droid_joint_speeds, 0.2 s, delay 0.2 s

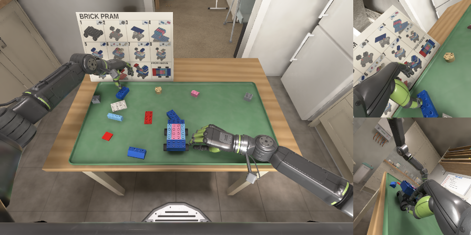R joints 11 50 -45 109 134 -31 -97, 353 -61 51, 18 67 -72, 19 69 70, 4, tips 15 33 125, 16 60 125, 6 44 74, -10 40 66, -21 39 60. L joints 60 35 -62 59 74 -40 -12, 677 237 63, 15 -7 -99, -88 44 -16, 69, tips 15 -5 124, 23 -89 125, 7 -88 125, -10 -40 66, -22 -39 60. Torso joints 456. Base. Head 0 55. Camera 95 0 594, 57 0 -82, 0 -100 0

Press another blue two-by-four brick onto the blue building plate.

[0.00, 0.00, 0.00, 0.00, 0.00, 0.00, 0.00, 0.97, 0.000, 0.000, 0.000, 0.000, 0.000, 0.000, 0.000, 0.000, 0.000, 0.000, 0.000, 0.000, 0.000, 0.000, 0.000, 0.09, 0.11, -0.09, 0.17, -0.05, -0.45, 0.17, 0.22, 0.000, 0.000, 0.000, 0.000, 0.000, 0.000, 0.000, 0.000, 0.000, 0.000, 0.000, 0.000, 0.000, 0.000, 0.000, 0.000, 0.000, 0.000, 0.00, 0.00, 0.00]
